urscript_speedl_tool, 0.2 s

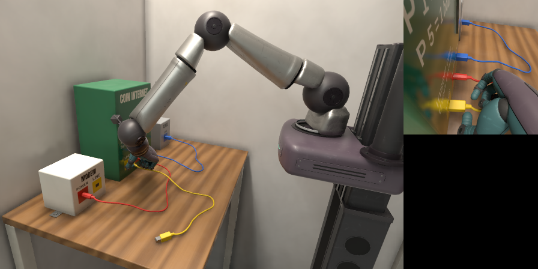R -207 421 781, -41 89 21, 58 7 81, 14, tips 19 26 107, 17 65 108, 6 44 73, -10 41 64, -21 39 59. Camera 464, 2 34 94, 100 -6 0

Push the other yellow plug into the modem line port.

speedl(in_tool([-0.015, 0.006, -0.070, 0.01, -0.01, -0.04]), a=5)
rq_move(226)
set_thumb([0.000, 0.000, 0.000])
set_index([0.000, 0.000, 0.000])
set_middle([0.000, -0.007, 0.003])
set_ring([0.000, 0.000, 0.000])
set_little([0.000, 0.000, 0.000])
